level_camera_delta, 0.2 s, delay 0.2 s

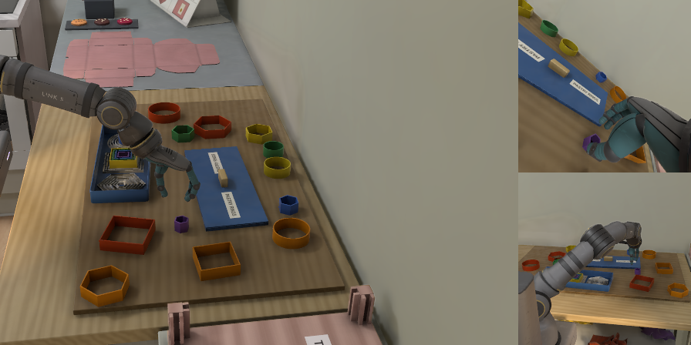R -145 715 1145, -1 100 1, 100 1 -5, 35, tips 13 16 104, 18 63 106, 3 63 106. Base. Camera 1661, 2 50 87, 100 -3 0

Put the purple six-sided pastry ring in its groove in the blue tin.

R513513479499503499501t500500500i500500500 B500500500
